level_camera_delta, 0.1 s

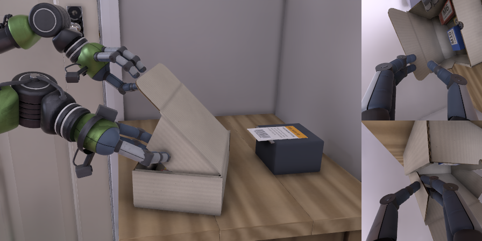R -34 270 600, 86 43 27, -30 0 96, 0, tips 0 -10 143, 12 6 146, -12 4 143. L -93 171 772, 86 22 -47, 2 89 45, 22, tips 0 20 146, 12 -19 147, -12 -19 147. Base. Camera 377, 0 33 95, 100 0 0

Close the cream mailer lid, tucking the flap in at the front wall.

R500503501500499501500t500512496i500473481m500493496 L501486482482487510499t500500500i500500500m500500500
